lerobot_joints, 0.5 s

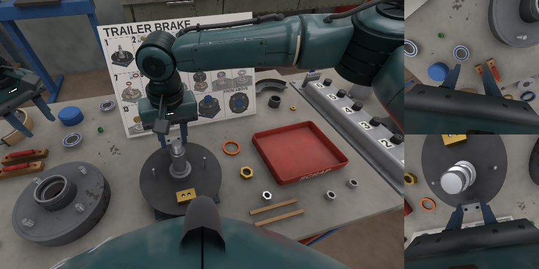R joints 98 3 -100 88 99 -81 -112, 409 68 91, 0 0 -100, -27 96 0, 38. L joints 107 70 -109 96 -84 86 -91, 448 405 106, 0 -1 -100, -90 44 0, 50. Torso joints 365. Base. Camera 108 0 451, 66 0 -75, 0 -100 0
{"right_j1.pos": 98.4, "right_j2.pos": 2.8, "right_j3.pos": -99.6, "right_j4.pos": 88.0, "right_j5.pos": 99.1, "right_j6.pos": -81.3, "right_j7.pos": -111.7, "right_grip.pos": 35, "left_j1.pos": 107.3, "left_j2.pos": 70.3, "left_j3.pos": -109.2, "left_j4.pos": 96.3, "left_j5.pos": -84.1, "left_j6.pos": 86.4, "left_j7.pos": -91.0, "left_grip.pos": 46, "t1.pos": 365.1, "forward.pos": 0.0, "left.pos": 0.0, "turn_left.pos": 0.0}

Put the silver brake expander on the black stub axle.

{"right_j1.pos": 98.1, "right_j2.pos": 2.5, "right_j3.pos": -99.9, "right_j4.pos": 87.7, "right_j5.pos": 98.8, "right_j6.pos": -81.1, "right_j7.pos": -111.4, "right_grip.pos": 30, "left_j1.pos": 106.0, "left_j2.pos": 66.6, "left_j3.pos": -110.3, "left_j4.pos": 81.7, "left_j5.pos": -82.4, "left_j6.pos": 85.0, "left_j7.pos": -49.0, "left_grip.pos": 46, "t1.pos": 366.6, "forward.pos": -0.1, "left.pos": -0.1, "turn_left.pos": 0.0}
